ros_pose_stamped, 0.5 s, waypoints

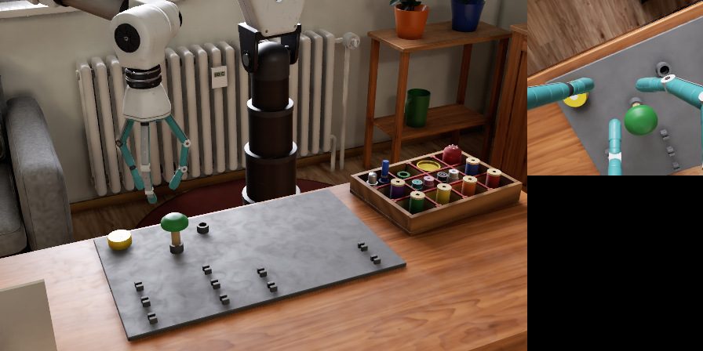R 378 -474 950, 0 1 -100, 86 50 1, 54, tips 0 -34 199, 29 17 199, -29 17 199. Base. Camera 1405 -830 1534, -77 44 -46, 50 87 -1
pose: {position: {x: 0.3776, y: -0.4744, z: 0.9498}, orientation: {x: 0.498, y: 0.867, z: 0.004, w: 0.000}}
gripper: {position: 0.0542}
thumb: {thumb_x: 0.0000, thumb_y: -0.0338, thumb_z: 0.1994}
index: {index_x: 0.0288, index_y: 0.0169, index_z: 0.1990}
middle: {middle_x: -0.0289, middle_y: 0.0166, middle_z: 0.1993}
base: {forward: 0.0000, left: 0.0000, turn_left: 0.000}

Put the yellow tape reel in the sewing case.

pose: {position: {x: 0.3685, y: -0.5505, z: 0.8966}, orientation: {x: 0.498, y: 0.867, z: 0.000, w: 0.000}}
gripper: {position: 0.0545}
thumb: {thumb_x: 0.0000, thumb_y: -0.0338, thumb_z: 0.1989}
index: {index_x: 0.0289, index_y: 0.0171, index_z: 0.1990}
middle: {middle_x: -0.0284, middle_y: 0.0170, middle_z: 0.1993}
base: {forward: 0.0000, left: -0.0001, turn_left: 0.000}
